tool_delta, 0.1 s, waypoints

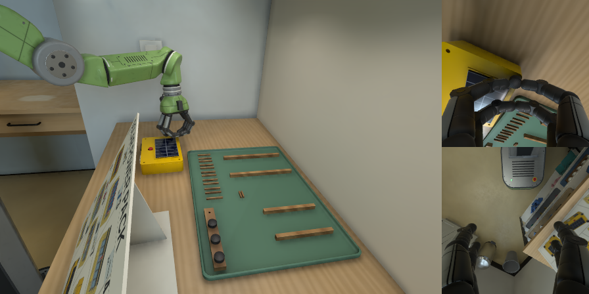R -449 180 54, 0 100 0, 68 0 73, 126, tips 18 -74 147, 18 74 147, -18 74 147, -18 -74 147. L -134 388 756, 10 99 -12, 79 0 62, 15, tips 18 15 130, 18 -16 131, -18 -6 126, -18 7 126. Base. Camera 1237, 2 49 87, 100 -5 0

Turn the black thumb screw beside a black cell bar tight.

R500500499500500500500r500500500 L508485500516500602485t500493496i500511494m500500499r500499499 B500500500
